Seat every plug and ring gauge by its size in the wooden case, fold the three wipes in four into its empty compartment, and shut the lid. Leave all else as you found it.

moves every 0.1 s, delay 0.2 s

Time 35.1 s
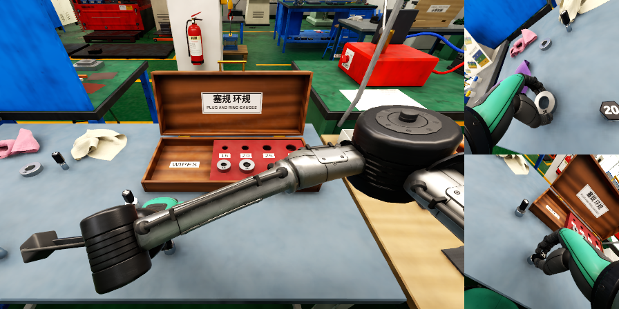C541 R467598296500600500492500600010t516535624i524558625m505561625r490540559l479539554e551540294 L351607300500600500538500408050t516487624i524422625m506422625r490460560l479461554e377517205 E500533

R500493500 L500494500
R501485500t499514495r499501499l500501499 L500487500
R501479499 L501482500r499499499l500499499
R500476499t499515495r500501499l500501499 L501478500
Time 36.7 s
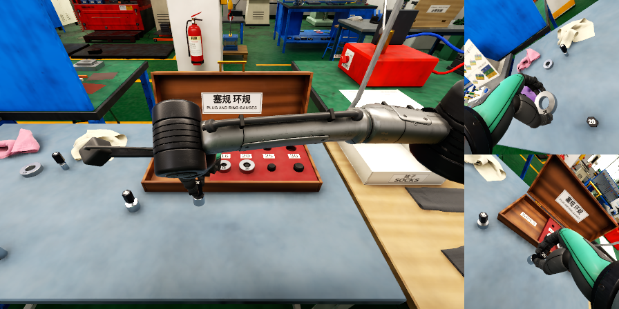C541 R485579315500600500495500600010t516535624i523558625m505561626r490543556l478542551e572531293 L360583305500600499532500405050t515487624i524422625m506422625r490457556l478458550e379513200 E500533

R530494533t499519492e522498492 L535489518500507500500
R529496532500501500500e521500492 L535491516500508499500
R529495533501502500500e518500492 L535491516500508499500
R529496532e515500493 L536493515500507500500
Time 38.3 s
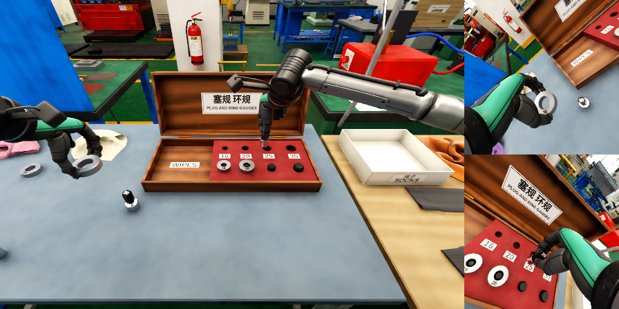C541 R526581366501600500501500600010t515535624i523558625m505561626r490543556l478542551e591534286 L424576328500600499493499400050t515487624i524422625m506422625r490457556l478458550e374538234 E500533

R505502509 L515499504
R502500504 L507499501500501499500
hold
hold
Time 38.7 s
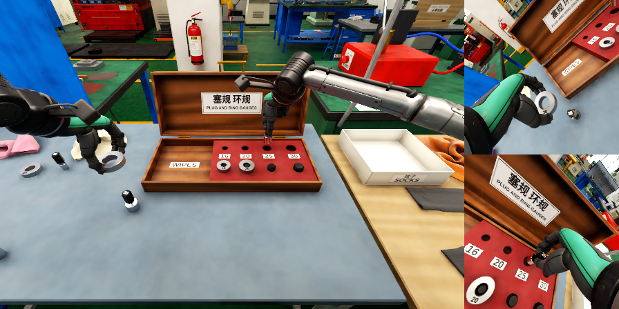C541 R529584373501600500501500600010t515535624i523558625m506561626r490543556l478542551e589536287 L434576331499600500488500401050t515487624i524422625m506422625r490457556l478458550e377545243 E500533

hold
hold
Lt502477496
R501498499
hold
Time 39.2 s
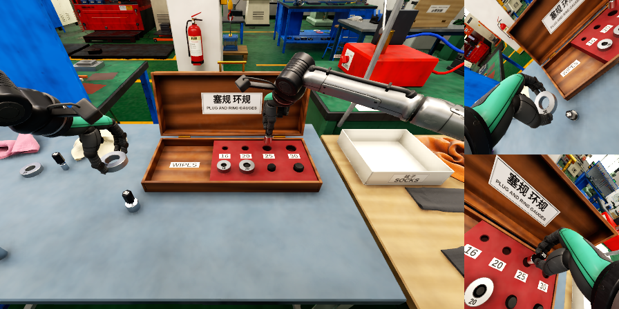C541 R529584374501600501501499600010t515535624i523558625m506561626r490543556l478542551e589536287 L435576332500600499487499401050t515487624i524422625m506422625r490457556l478458550e377545244 E500533

R500498499
hold
hold
R500502499501500500500
R500506498502500499500
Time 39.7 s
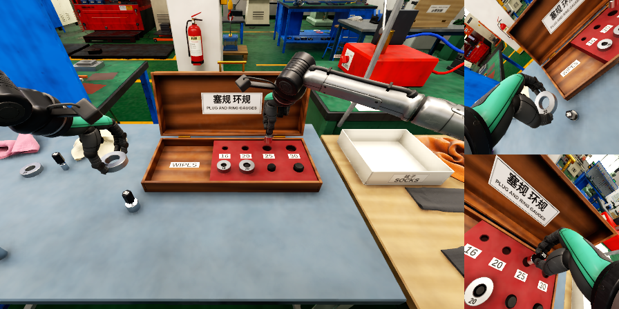C541 R530584373501600501501499600010t515535624i523558625m506561626r490543556l478542551e589536287 L435576332500600499487499401050t516487624i524422625m506422625r490457556l478458550e377545244 E500533

R500510497502500499500e502501499 L500498500500500501500
R499512497503500498500
R500511499
R500509499
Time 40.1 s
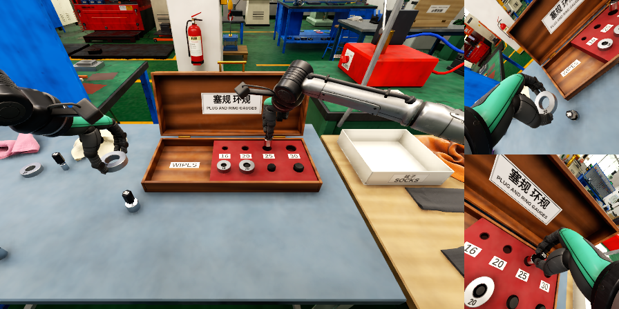C541 R530587373502600503501497600010t515535624i523558625m506561626r490543556l478542551e589537287 L435576332500600499487499401050t516487624i524422625m506422625r490457556l478458550e377546244 E500533

R500506499
R500504499
R500504500
R500505500t498519493m500487493
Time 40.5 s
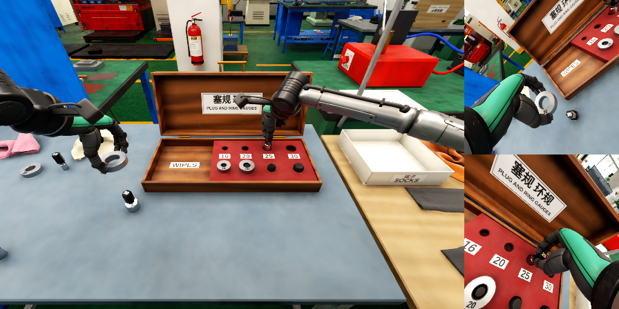C541 R530591373503600505501495600010t515535624i523558625m506561626r490543556l478542551e590538286 L435576332499600499487499401050t516487624i524422625m506422625r490457556l478458550e377546244 E500533

R500505499
R500504499
R500503500
R500502500
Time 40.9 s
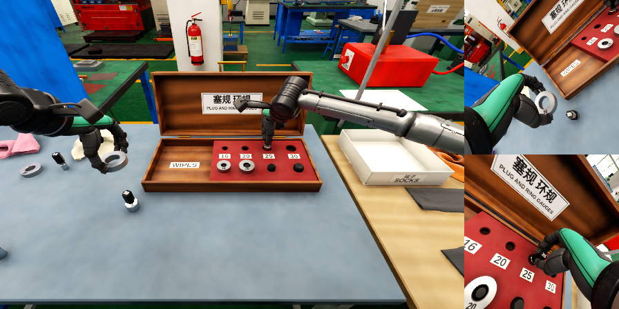C541 R529594373503600505501495600010t514535624i523558625m506561625r490543556l478542551e589539286 L435576332499600499487499401050t516487624i524422625m506422625r490457556l478458550e377546244 E500533

hold
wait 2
R500499499t500510497i500497499m500493497
Rt500501500i500499500m500499500
Rt500499500i500501500m500501500
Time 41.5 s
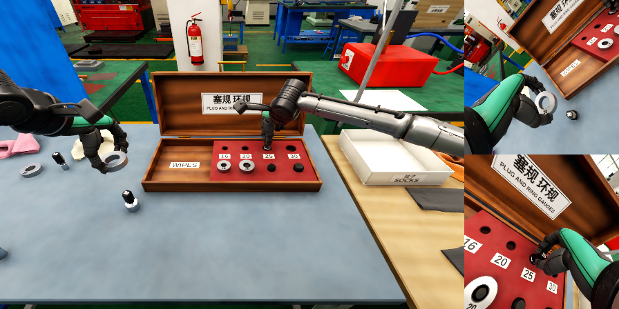C541 R529595373503600505501495600010t514535624i523557625m506561625r490543556l478542551e589540286 L435576332499600499487499401050t516487624i524422625m506422625r490457556l478458550e377546244 E500533

Rt500499500i500502500m500501500
Rt500498500i500503500m500502500
Rt500498500i500503500m500502500
Rt500492500i500509500m500508499r500498503l501498502
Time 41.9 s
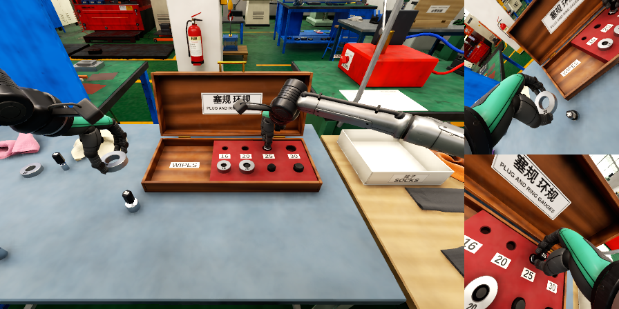C541 R529595373503600505501495600014t514533624i523559625m506563626r490543556l478542551e589540286 L435576332499600499487499401050t516487624i524422625m506422625r490457556l478458550e377546244 E500533

Rt501492499i500509500r500499503l500499503
Rt501494500m500504500r500498506l501498506
Rr500500504l500500504
Rr500500502l500500502
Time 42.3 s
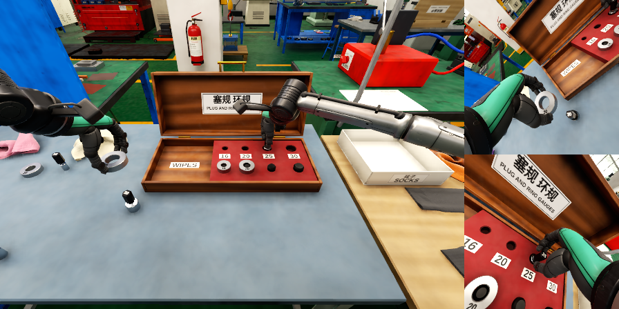C541 R529595373503600505501495600028t514526624i523567625m506570625r490542558l478541553e589540286 L435576332499600499487499401050t516487624i524422625m506422625r490457556l478458550e377546244 E500533

Rr500500502l500500502
hold
Rr500500502 Lt500477496
Rr500500502l501500501
R500499500 L501499499
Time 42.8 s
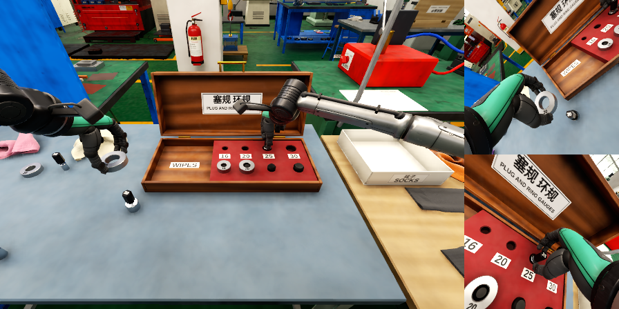C541 R529595373503600505501495600032t515523625i523570625m506571626r490541564l478540558e589540286 L435576332499600499487499401050t516487624i524422625m506422625r490457556l478458550e377546244 E500533

R500497500r500499501 L502499499
R500493500r500499501l500499501 L504499500
R501488499 L507499501
R501484499 L508499501
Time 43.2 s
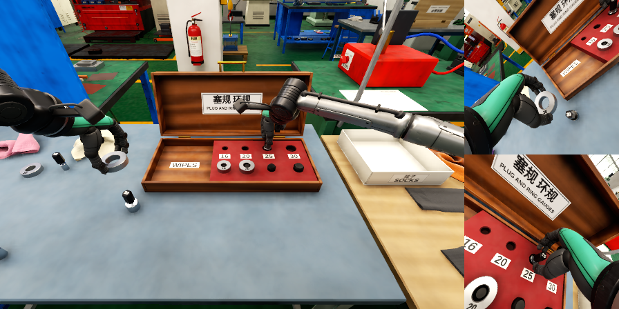C541 R529594373503600505501495600032t515523625i523570625m506571626r490541565l479540559e589540287 L435576332499600499487499401050t515487624i524422625m506422625r490457556l478458550e377546244 E500533

R500482499 L509498501e502500506
R503481497 L510498501
R507481495 L509499501
R513483491499500501500 L513500501
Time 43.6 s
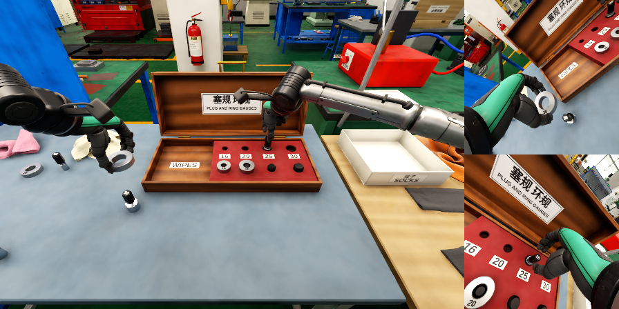C541 R530587373503600505501495600032t515523625i523570625m506571626r490540566l479539560e590538286 L439576332499600499487499401050t515487624i524422625m506422625r490457556l478458550e379547247 E500533

R520484487e520491489 L521499502500501500500
R524485484499500501500e524491485 L530499504500503500500
R526486482498500501500 L538499506501503500500
R526485482498500501500 L543499507501504500500
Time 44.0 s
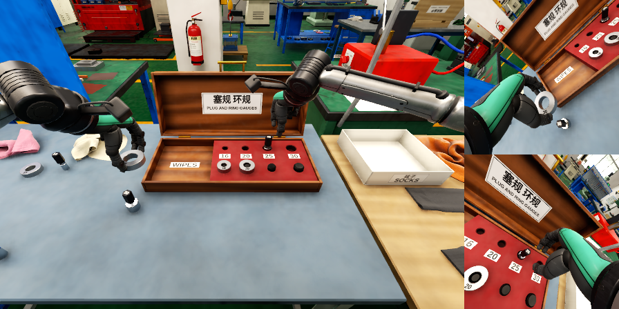C541 R536580368502600504501496600032t515523625i523570625m506571626r490540566l479539560e596534283 L446576333499600499486499401050t515487624i524422625m506422625r490457556l478458550e381549252 E500533

R527485482498500501500 L545500507500504500500
R527485482498500501500 L545500507500504499500
R527487482 L545500507500504499500
R528489483499501500500 L545500506500504500500e530503527
